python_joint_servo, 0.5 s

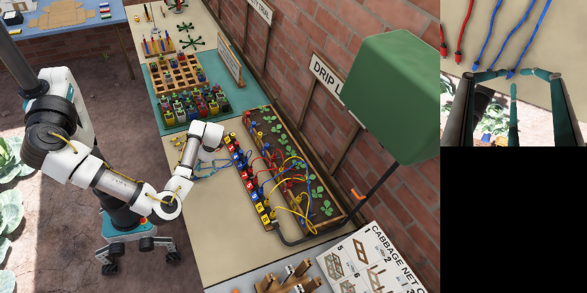R joints 53 27 -75 101 71 -98 159, 452 -51 47, -27 0 -96, 3 -100 0, 35, tips 0 -23 199, 21 12 199, -21 12 200. Torso joints 428. Base. Camera 436 -760 1156, 10 61 -79, 98 -18 -1
arm.servo_j([0.929, 0.464, -1.309, 1.756, 1.246, -1.718, 2.769])
arm.gripper.move(0.035)
arm.move_thumb(0.000, -0.023, 0.199)
arm.move_index(0.021, 0.012, 0.199)
arm.move_middle(-0.021, 0.012, 0.200)
torso.move(0.428)
base.move(0.000, 0.000, 0.000)

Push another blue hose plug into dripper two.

arm.servo_j([0.921, 0.464, -1.321, 1.757, 1.228, -1.707, 2.746])
arm.move_thumb(0.000, -0.024, 0.199)
arm.move_middle(-0.021, 0.011, 0.200)
